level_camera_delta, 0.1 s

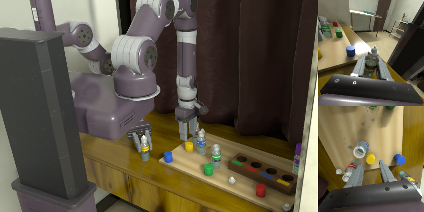R 70 684 1201, -1 100 -1, -65 -1 -76, 47. L -100 715 1174, 26 27 -93, -96 0 -27, 33. Base. Camera 770, -3 42 91, 100 6 0

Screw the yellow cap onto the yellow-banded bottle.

R500500500500500500500 L500500500500500500497 B500500500
